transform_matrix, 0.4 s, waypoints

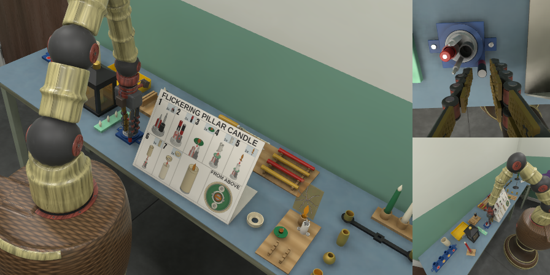R 513 60 77, 0 0 -100, -29 -96 1, 26. Base. Camera -626 -565 1183, 73 21 -66, 35 -93 9
matrix: 0.956 -0.294 -0.004 0.513 -0.294 -0.956 -0.005 0.060 -0.002 0.006 -1.000 0.077; gripper: 0.026
base: 0.000 0.000 0.000

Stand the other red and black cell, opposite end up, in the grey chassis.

matrix: 0.956 -0.294 -0.005 0.514 -0.294 -0.956 0.007 0.058 -0.007 -0.005 -1.000 0.078; gripper: 0.009
